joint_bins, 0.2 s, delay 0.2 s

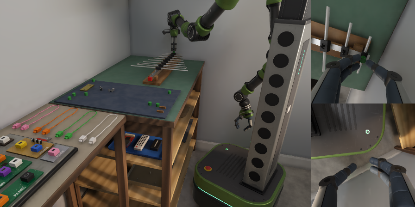R joints 0 -22 57 0 -68 0, 103 -221 415, 12 0 -99, 99 0 12, 30, tips 0 -24 146, 12 23 147, -12 23 147. L joints -31 45 60 16 -69 155, 661 -158 895, -2 1 -100, 58 -82 -2, 11, tips 0 15 145, 12 -13 147, -12 -14 146. Torso joints 566. Base. Camera -360 1245 1260, 59 -69 -42, -76 -65 0

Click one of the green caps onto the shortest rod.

128 128 128 128 128 128 61 128 128 128 128 128 128 128 128 128 128 128 129 128 127 128 0 128 126 128 128 130 128 128 130 128 128 128 128 128
